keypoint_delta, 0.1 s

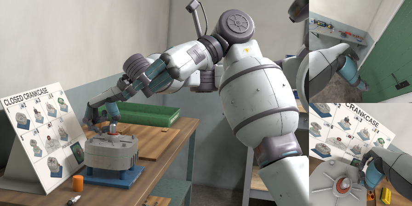R -155 393 1606, -1 100 -1, -92 0 39, 0, tips 21 45 133, 31 68 136, 9 56 79. L -33 147 998, -78 61 14, 14 -4 99, 68, tips 21 2 153, 21 -118 155, 9 -54 93. Base. Camera 1380, 1 17 99, 100 -7 0

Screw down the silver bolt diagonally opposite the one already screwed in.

R499502498501500501501500502t500499500i500501500m500500500 L499501499499500497500499505t500499500i500500500m500500500 B500500500
